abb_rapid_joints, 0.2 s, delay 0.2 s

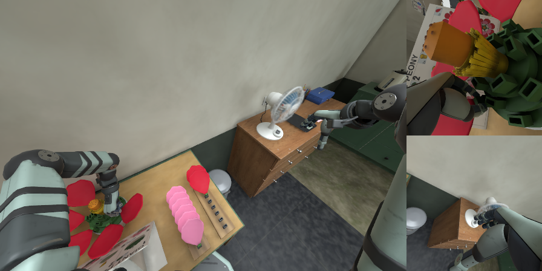R joints 161 -16 -55 114 -55 -20 -4, 454 -331 521, 0 0 -100, 100 0 0, 81, tips 13 -10 103, 18 89 104, 3 90 105, -11 90 102. L joints 102 44 23 81 60 -46 112, 323 400 130, 0 -22 -98, 100 1 0, 6, tips 13 -27 104, 13 -54 105, 5 -38 53, -8 -36 46. Torso joints 840. Base. Camera 136 4 826, 71 2 -71, 3 -100 0
T_ROB_R: MoveAbsJ [160.6,-15.7,-55.3,114.0,-55.1,-20.0,-4.5], vmax, fine, tool0;
T_ROB_R: g_MoveTo 80.6;
T_ROB_R: Set_thumb [12.5,-10.3,103.3];
T_ROB_R: Set_index [17.8,89.0,104.3];
T_ROB_R: Set_middle [3.3,89.6,105.3];
T_ROB_R: Set_ring [-10.6,89.9,102.2];
T_ROB_L: MoveAbsJ [101.6,43.6,22.6,81.4,60.3,-46.5,112.1], vmax, fine, tool0;
T_ROB_L: g_MoveTo 6.0;
T_ROB_L: Set_thumb [12.8,-27.1,104.2];
T_ROB_L: Set_index [12.7,-53.7,105.2];
T_ROB_L: Set_middle [5.4,-37.6,53.1];
T_ROB_L: Set_ring [-8.2,-36.0,46.4];
Set_torso [839.8];
Set_base [0.0,0.0,0.0];

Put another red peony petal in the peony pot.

T_ROB_L: MoveAbsJ [102.9,43.9,22.4,82.3,61.0,-46.5,112.0], vmax, fine, tool0;
T_ROB_L: g_MoveTo 15.1;
T_ROB_L: Set_thumb [12.8,-18.7,104.2];
T_ROB_L: Set_index [12.7,-61.3,105.3];
T_ROB_L: Set_middle [5.4,-37.6,55.1];
T_ROB_L: Set_ring [-8.2,-35.0,49.4];
Set_base [-0.1,-0.1,0.0];
